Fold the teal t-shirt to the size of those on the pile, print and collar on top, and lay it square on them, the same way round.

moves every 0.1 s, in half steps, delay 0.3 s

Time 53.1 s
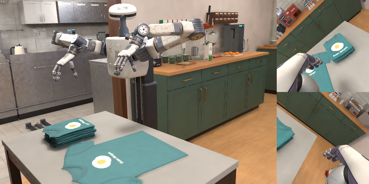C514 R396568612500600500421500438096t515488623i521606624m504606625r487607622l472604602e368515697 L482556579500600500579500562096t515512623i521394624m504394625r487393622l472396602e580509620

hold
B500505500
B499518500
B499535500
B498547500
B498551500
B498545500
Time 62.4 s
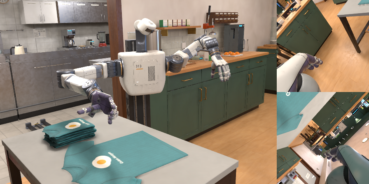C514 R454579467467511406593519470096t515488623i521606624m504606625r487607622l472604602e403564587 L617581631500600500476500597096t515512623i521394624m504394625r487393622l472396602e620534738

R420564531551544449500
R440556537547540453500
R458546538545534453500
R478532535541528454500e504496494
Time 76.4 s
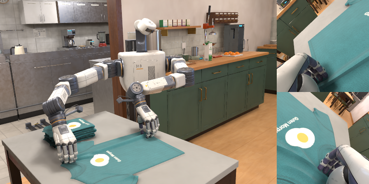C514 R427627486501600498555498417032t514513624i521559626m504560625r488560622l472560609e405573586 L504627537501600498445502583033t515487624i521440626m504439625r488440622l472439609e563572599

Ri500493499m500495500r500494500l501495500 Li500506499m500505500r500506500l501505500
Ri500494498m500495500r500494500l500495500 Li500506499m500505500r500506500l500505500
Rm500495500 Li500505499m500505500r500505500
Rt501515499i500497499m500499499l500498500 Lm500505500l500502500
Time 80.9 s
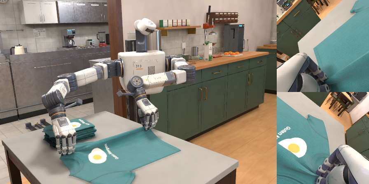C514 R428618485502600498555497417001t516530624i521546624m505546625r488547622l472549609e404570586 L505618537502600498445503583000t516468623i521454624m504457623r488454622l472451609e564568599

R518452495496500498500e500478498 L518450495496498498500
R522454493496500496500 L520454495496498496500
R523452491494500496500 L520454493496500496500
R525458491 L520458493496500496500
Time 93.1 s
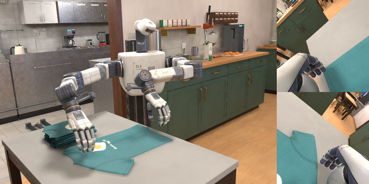C514 R445611482501600498560498420051t515514624i521580625m504580625r488580622l472581609e414567580 L517612537501600498440502580050t515486624i521421625m504421625r488420622l472418609e574562600

R504508496 L502508498
R504516494 L504516494
R506524494500498500500 L506522492
R508528492 L506526492502498502500
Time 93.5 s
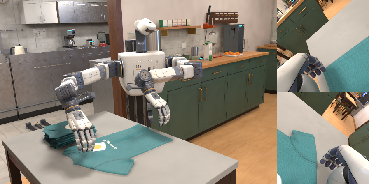C514 R445611481501600498560498420051t515514624i521580625m504580625r488580622l472581609e414567580 L517612537501600498440502580050t515486624i521421625m504421625r488420622l472418609e574562600

R508528492 L506528492
R506528492 L508530492
R506530494 L508530492
R506530494 L506530494e500510500
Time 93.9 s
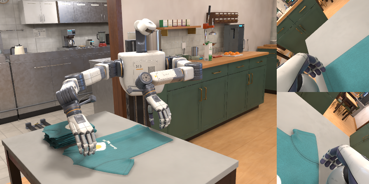C514 R446615480501600498561498421051t515514624i521580625m504580625r488580622l472581609e417569579 L518615536501600499440502580050t515486624i521421625m504421625r488420622l472418609e574564600

R504528496 L502528496
R502526498 L500526498
R500524500 L500524500
R500522500 L500520500e498522500
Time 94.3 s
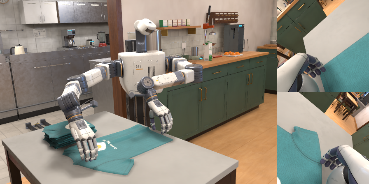C514 R447621479501600498561498421051t515514624i521580625m504580625r488580622l472581609e420572578 L519621535501600499439501579050t515486624i521421625m504421625r488420622l472418609e574567600

R500518500 L500518500e500528502
R500516500 L500516500e500526502
R500512500 L500512500e496516500
R500512500 L500510500
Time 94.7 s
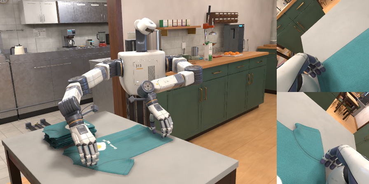C514 R447625479501600498561498421051t515514624i521580625m504580625r488580622l472581609e421574578 L519625534501600499439501579050t515486624i521421625m504421625r488420622l472418609e574570600

R498512498502500500500t500501500
R498512498 L500510498i500499500
hold
Rt501500501
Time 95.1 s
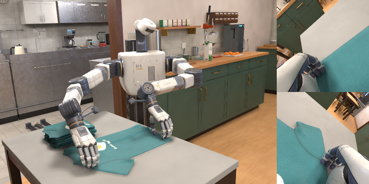C514 R447627479501600498561498421050t514514624i521579625m504580625r488580622l472581609e421575578 L519627535500600499439501579049t515485624i521421625m504421625r488420622l472418609e574573600

hold
Rt501505500i500495500m500495500r500495500l500494500 Lt500495500i500505500m500505500r500505500l500505500
hold
Ri500495500m500495500r500494500l500494500 Li500505500m500505500r500505500l500505500
Rt500505500i500495500m500496500r500494499l500495500 Lt500496500i500505500m500505500r500505500l500505500
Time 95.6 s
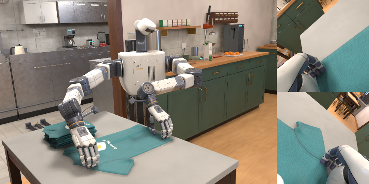C514 R447627479501600499561499421050t515515625i521579625m504580625r488580622l472581609e422575577 L519627535500600499439501579050t515485624i521421625m504421625r488420622l472419609e574573600

Ri500495500m500496500r500494499l500495500 Lr500506500l500505500
Rt501500500i500495500m500496500r500495500l500495500 Lt500501500i500505500m500504500r500505500l500505500
Rt500499500i500494500m500496500r500496500l500495500 Li500505500m500504500r500506500l500505500
Ri500494500m500496500r500496500l500495500 Li500505500m500504500r500506500l500505500
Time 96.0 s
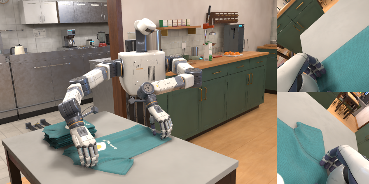C514 R447627479501600499561499421041t515517624i521573626m504573625r488571622l472573609e422575578 L519627535500600499439501579040t515483624i521427625m504427625r488427622l472426609e574573600

Ri500494500m500496500r500495500l500495500 Li500505500m500504500r500506500l501505500
Ri500494500m500496500r500495500l500495500 Li500505500m500504500r500506500l501505500
Ri500494500m500496500r500495500l500495500 Li500505500m500504500r500506500l500505500
Ri500494499m500496500r500495500l500495500 Li500505500m500504500r500506500l500505500
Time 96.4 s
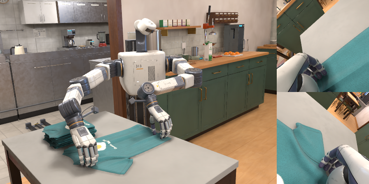C514 R447627479501600499561498421036t514516624i521566626m504568625r488566621l472566609e422575577 L519627534500600499439501579037t515484624i521432625m504432625r488435622l472432609e574573600

Rt501501500i500493499m500496500r500495500l501495500 Li500505500m500504500r500506500l500505500
Ri500494500m500496500r500495500l501495500 Li500505500m500504501r500506500l500505500
Rm500496500r500495500l500495500 Li500506500m500504501r500506500l500505500
Ri500495500m500496500r500495500l500495500 Li500506500m500505500r500506499l500505500
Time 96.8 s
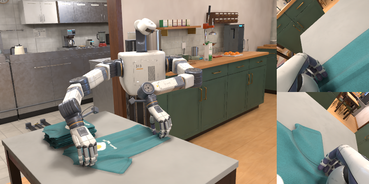C514 R447627479501600499561498421030t514516624i521559625m504563625r488559622l472560609e422575577 L519627534500600498439502579032t515484624i521437626m504437625r488443622l472439609e574573600

Ri500494499m500496500r500495500l500495500 Li500506500m500505500r500506499l500505500
Ri500494499m500495500r500495500l500495500 Li500507500m500505500l500505500
Ri500495499m500495500r500495500 Li500507499m500505500l500505500
Ri500496499m500495500 Li500507498m500505500
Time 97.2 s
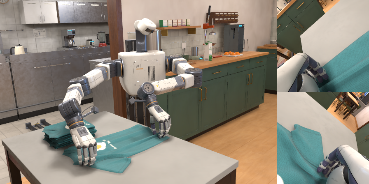C514 R447627479501600499561498421025t515516624i521553626m504557625r488553622l472553609e422575578 L519627534500600498439502579026t515484624i521444626m504443625r488450622l472445609e574573600

Rm500495500 Lm500505500
Rm500495500 Lm500505500
Rt501514499m500499499 Lt500485499i499503499m500501499
R500512498t502531494i499490496m500496497 Lt502468493i498511495m500504497
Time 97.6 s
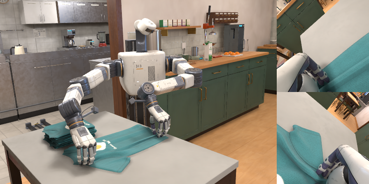C514 R447627479501600499561499421018t515516624i521547625m504551625r488547622l472549609e422575578 L519627534500600498439502579018t515484624i521452625m504450625r488453621l472451609e574573600

Rt505545485i498482491m500492495 Lt504455484i498519490m501508495
Rt505541481i496480489m501488495 L500510498t505460482i499520489m501510495
Lm501509496
Rt505540480 Lt505461481i498521488
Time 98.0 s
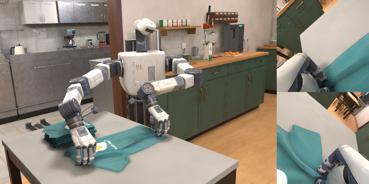C514 R447627479501600499561499421002t515530623i522545624m504548624r488547622l472549609e422575578 L519627535500600499439501579001t514471623i518455623m504454623r488453621l472451609e574573600

Rt506541480m502489494 Lt505460480m501509495
R500512498
Rt506542479m502488493 Lt505460480
hold
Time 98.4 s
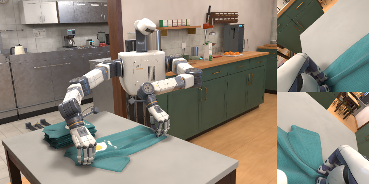C514 R447627479501600499561498421000t515530623i521545624m503547625r488547622l472549609e422575578 L519627535500600499439501579000t515468623i521455624m504457623r488453621l472451609e574573600

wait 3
L502512496
hold
hold
L502510496
R498504498 L500502498500500498500
R498494500 L500492498
R496482500 L498482500t505460479
R496472504 L498472504
R496464506500500500500 L496464508500502500500
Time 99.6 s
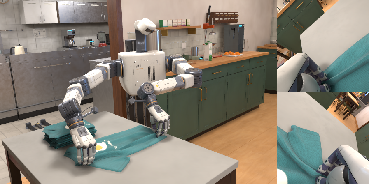C514 R447627479501600499561498421000t515531624i521546624m504547625r488547622l472549609e422575578 L519627535501600499439501579000t515467623i521454624m504457623r488453621l472451609e574573600

R494464508t505541479 L494464508
R494464506502498500500 L494464508502502500500
R492464508502500502500 L492466508502502500500
R491464512504500502500 L491464510502504500500
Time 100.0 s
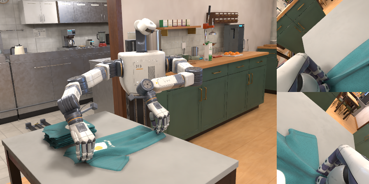C514 R446622480501600499561499421000t515532624i521546624m504547625r488547622l472549609e420573578 L518622535501600499440502580000t515467623i521453625m504457623r488453621l472451609e574571600

R489464513 L489464513502504502500
R487464515 L487464517504504502500
R485466519504500502500 L485466519504504502500e498476498
R481466523 L483464521504504502500e496464500
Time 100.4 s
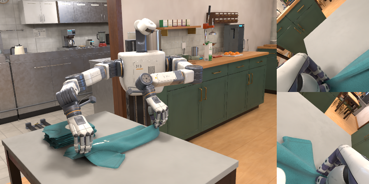C514 R445615481500600501561501421000t515532624i521546624m504547625r488547622l472549609e417570579 L517615537501600500441501581000t515467623i521453625m504457623r488453621l472451609e574568600

R481464525504500504500 L481464523504504502500e496456500
R476466527504500504500 L481466525504504502500e498456502
R476468529506498504500 L478468527504504502500e494460502
R476470529506500502500 L478470529504504502500e496458504
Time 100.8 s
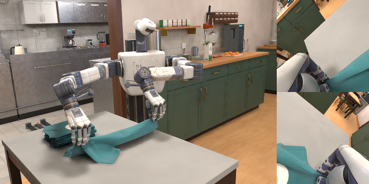C514 R442608485499600502561503421000t515532624i521546624m504547625r488547622l472549609e413567581 L514608541499600502443498582000t515467623i521453625m504457623r488453621l472451609e574564600

R476470531506500502500 L478470529504504502500e496462504
R476472531506500504500 L478472529504504502500e494478502
R476474529506500504500 L478474529504504502500e494482502
R476478529506500504500 L476476527506504502500e492476504
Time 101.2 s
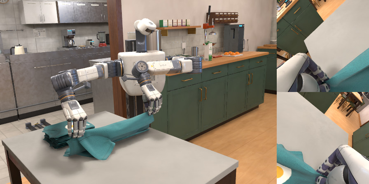C514 R437603491496600505561506421000t515531624i521546624m504547625r488547622l472549609e407564584 L510602546498600504445495584000t515467623i521453625m504457623r488453621l472451609e573555600

R478478527506500502500 L479478525506504502500e492464506
R476478529506500504500 L476478527504504502500e492468506
R478478529506500504500 L478480529504504502500
R478480527506500504500 L478482529504504502500
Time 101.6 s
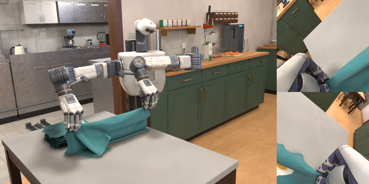C514 R433598496494599508561511421000t515531624i521546624m504547625r488547622l472549609e403562587 L506597551496600507447492585000t515467623i521453625m504457623r488453621l472451609e572551600

R479484525506500504500 L481484525504504502500e492478504
R481486525 L481486525504504502500e490464507
R481486525504500504500 L481486523
R481488525506500502500 L481488523502504502500
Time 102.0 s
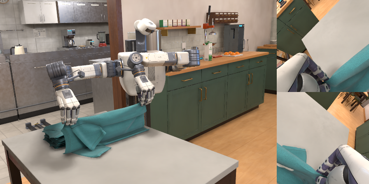C514 R428594502491599512560515422000t515531624i521546624m504547625r488547622l472549609e399560590 L501594557495599509450490586000t515467623i521453625m504457623r488453621l472451609e570546601

R483490521506500502500 L483490521
R483492517506500502500e489488513 L487492519504504500500
R487494515e489488511 L487492517
R491496512502498502500e494490506
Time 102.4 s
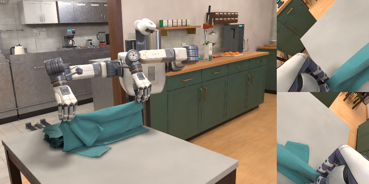C514 R425591506489598515560518422000t515531624i521546624m504547625r488547622l472549609e396559593 L498591561494599511452488587000t515467623i521453625m504457623r488453621l472451609e568541602

Re498502502
L500500500500500502500
hold
hold
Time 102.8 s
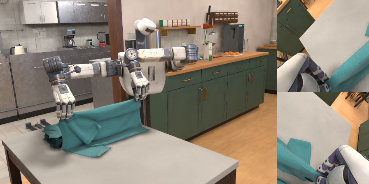C514 R422590509488598516560521423000t515531624i521546624m504547625r488547622l472549609e394557595 L496590564495599512453487587000t515467623i521453625m504457623r488453621l472451609e567540602

hold
hold
R500500500
hold
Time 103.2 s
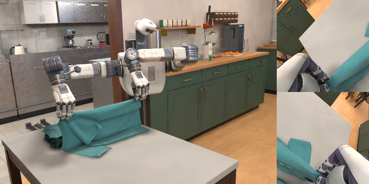C514 R422590509488598516560521423000t515531624i521546624m504547625r488547622l472549609e394558595 L496590564494599512453486587000t515467623i521453625m504457623r488453621l472451609e567541602

hold
hold
hold
hold
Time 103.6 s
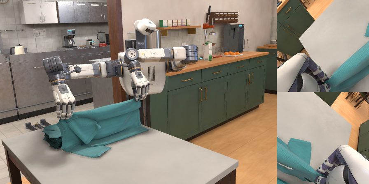C514 R422590509488598517560521423000t515532624i521546624m504547625r488547622l472549609e394558595 L496590564494599512453486587000t515467623i521453625m504457623r488453621l472451609e567541602

hold
hold
hold
hold
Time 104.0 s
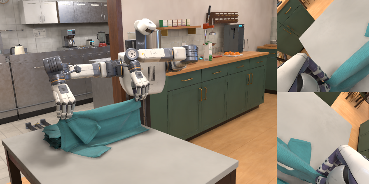C514 R422590509488598517560521423000t515532624i521546624m504547625r488547622l472549609e394558595 L496590564494599512453486587000t515467623i521453625m504457623r488453621l472451609e567541602

hold
hold
hold
hold
hold
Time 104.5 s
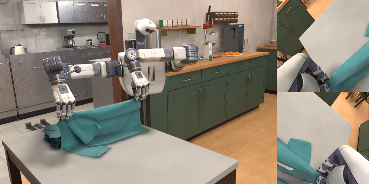C514 R422590509488598517560521423000t515532624i521546624m504547625r488547622l472549609e394558595 L496590564494599512453486587000t515467623i521453625m504457623r488453621l472451609e567541602

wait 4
R502504498502502502500 L500506500
R502508496 L502514498
R504512494504500504500 L502520496
R506514492504500504500 L504522496
R508516492504500504500 L504522496
R508516492504502504500 L504524496502500502500
R509518490504502504500 L504524494
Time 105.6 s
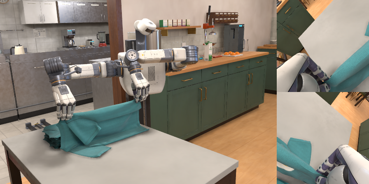C514 R423591509486597518559522423000t515532624i521546624m504547625r488547622l472549609e395558594 L496592564494599512453486587000t515467623i521453625m504457623r488453621l472451609e568542602

R511518489504500502500 L506526492
R511520487504500502500 L509526490502500502500
R511520487504500502500 L509528490
R513522485 L509526488504500502500
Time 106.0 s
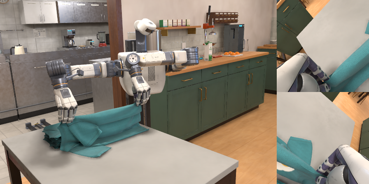C514 R424594507484597520558526423000t515532624i521546624m504547625r488547622l472549609e397558592 L497597563493599513453485587000t515466623i521453625m504457623r488453621l472451609e569545601

R515522483502500502500 L511526487
R515522481502500502500 L513526483504498502500
R517522479502500502500 L515528481504496502500e508512498
R517524479502500502500 L519528479506494502500
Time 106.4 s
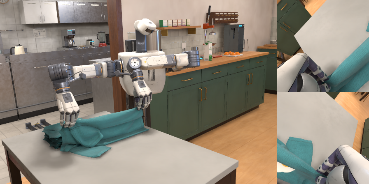C514 R426598505483596523558529424000t515532624i521546624m504547625r488547622l472549609e401559589 L498602561492599514453484587000t515466623i521453625m504457623r488453621l472451609e570548601

R517524479 L519526479506496502500
R517526477 L517526479504496502500
R517524477 L517524477504496502500
R519524477 L517524477504494502500
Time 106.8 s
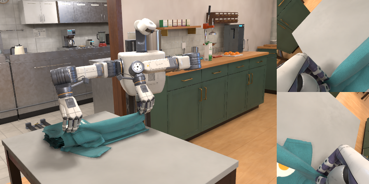C514 R429602501482595524557530424000t515532624i521546624m504547625r488547622l472549609e406560585 L501607558490598517452480585000t515466623i521453625m504457623r488453621l472451609e572551600

R517524479 L519524477
R517526479498500500500 L519522479502494502500e508526498
R517524479496500498500 L521522477502494502500e510534499
R517524477494500496500 L519520477502494502500e506532498
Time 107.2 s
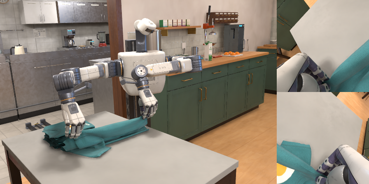C514 R433607497481595524558531424000t515532624i521546624m504547625r488547622l472549609e412561581 L504611554488597520449477583000t515466623i521453625m504457623r488453621l472451609e573554600

R517522477494500496500 L519520477502496502500
R517524479494500496500 L517518477502496502500
R517522479494500496500 L519518477500494500500
R515522481494500496500 L519516477
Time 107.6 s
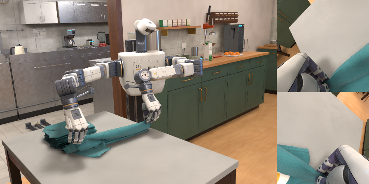C514 R436612493483596522558528424000t515532624i521547624m504547625r488547622l472549609e417564579 L508616549486597521447475581000t515466623i521453625m504457623r488453621l472451609e574560600

R515520481494500496500 L517516479500496500500
R515520481494500498500 L517514479498498500500
R515518481494500496500 L515514479498496498500
R515518481494500496500 L517512479496496496500
